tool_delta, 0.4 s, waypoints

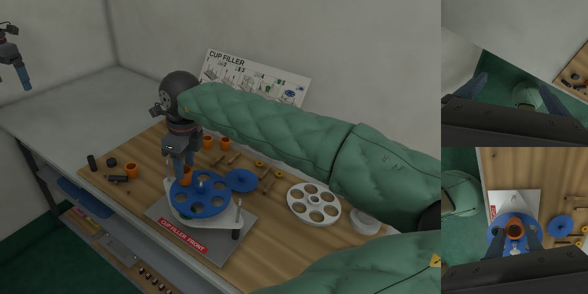R -70 481 516, 0 100 0, 40 0 92, 39. L -624 409 800, 0 100 0, 94 0 -33, 110. Base. Camera 647, 3 62 78, 100 -4 0

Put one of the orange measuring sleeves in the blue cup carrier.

R499500512500500500494 B500500500
